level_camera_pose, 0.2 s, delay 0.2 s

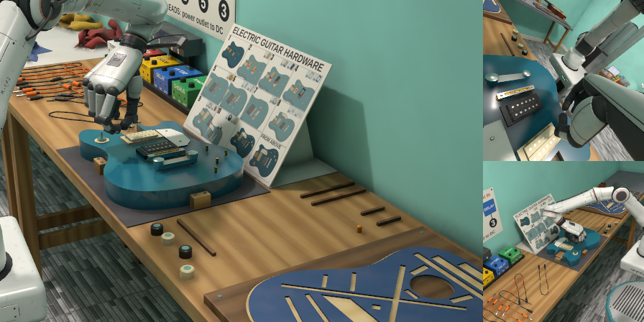R -265 637 1583, -3 100 -5, -48 -6 -88, 0, tips 25 51 152, 26 82 154, 9 61 103, -14 57 92, -30 56 83. Base. Camera 1520, 1 41 91, 100 -2 0
R434659646497600495452494412000t500500500i500500500m500500500r500500500l500500500 B500500500

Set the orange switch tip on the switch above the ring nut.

R458659627498600493471493405005t499496501i499504502m500500502r500500502l501500501
